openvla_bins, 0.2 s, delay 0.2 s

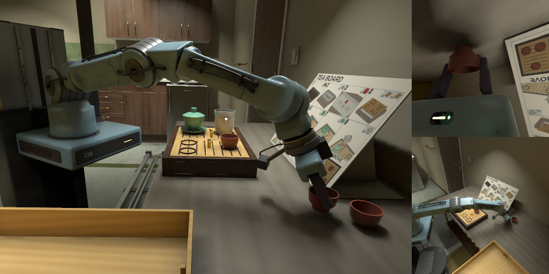R 233 101 491, 45 89 10, 30 -26 92, 51. Base. Camera 1098, 3 -96 -28

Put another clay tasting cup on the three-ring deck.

111 114 142 128 128 128 146 128 128 128
